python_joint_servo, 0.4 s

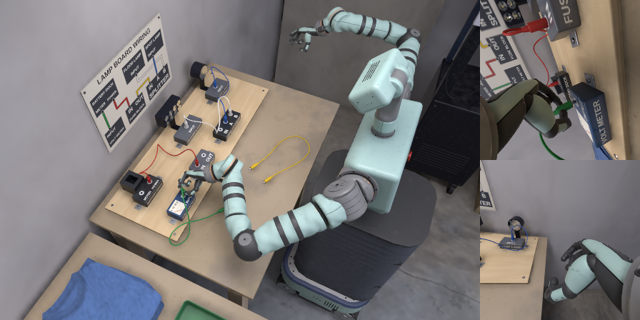R joints -9 91 30 114 105 -62 78, 470 -401 1084, 23 52 -82, 91 -41 0, 24, tips 13 14 90, 14 64 91, 5 37 62. L joints 57 60 -55 109 41 -108 56, 583 336 953, 25 83 -50, -96 28 -1, 2, tips 15 -28 90, 16 -46 92, 6 -38 51. Torso joints 231. Base. Camera 93 855 2120, 26 -51 -82, -89 -45 0
right.servo_j([-0.155, 1.593, 0.523, 1.987, 1.831, -1.090, 1.354])
right.gripper.move(0.024)
right.move_thumb(0.013, 0.014, 0.090)
right.move_index(0.014, 0.064, 0.091)
right.move_middle(0.005, 0.037, 0.062)
left.servo_j([0.993, 1.045, -0.959, 1.896, 0.710, -1.881, 0.969])
left.gripper.move(0.002)
left.move_thumb(0.015, -0.028, 0.090)
left.move_index(0.016, -0.046, 0.092)
left.move_middle(0.006, -0.038, 0.051)
torso.move(0.231)
base.move(0.000, 0.000, 0.000)

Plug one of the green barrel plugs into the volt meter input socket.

right.servo_j([-0.150, 1.600, 0.515, 1.984, 1.831, -1.085, 1.354])
right.gripper.move(0.023)
right.move_index(0.014, 0.065, 0.091)
left.servo_j([0.989, 1.040, -0.966, 1.884, 0.698, -1.866, 0.968])
left.gripper.move(0.000)
left.move_thumb(0.019, -0.050, 0.077)
left.move_index(0.022, -0.024, 0.072)
left.move_middle(0.006, -0.038, 0.052)
